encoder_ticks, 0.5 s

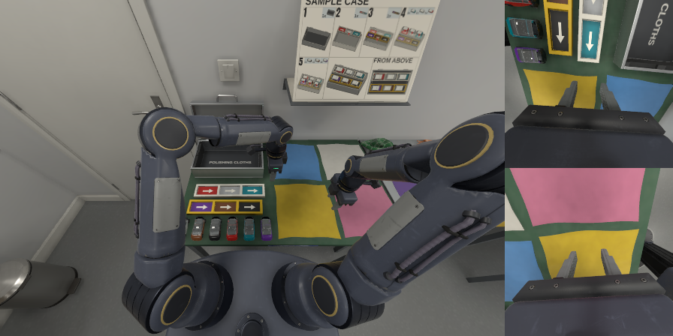R joints -8 20 -31 119 -14 37 -100, 362 -329 79, 0 0 -100, -100 0 0, 46. L joints -24 52 23 80 -36 69 -30, 455 -80 145, 0 0 -100, 100 1 0, 43. Torso joints 498. Base. Head 0 52. Camera 48 -1 705, 61 0 -79, 0 -100 0
1958,2278,1692,3403,1889,2468,905,46,1779,2642,2314,2960,1636,2834,1707,43,498,0,0,2048,2049,2641

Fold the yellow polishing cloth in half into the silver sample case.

1995,2331,1709,3412,1905,2402,890,46,1696,2686,2302,3031,1625,2748,1832,43,498,0,0,2048,2049,2641
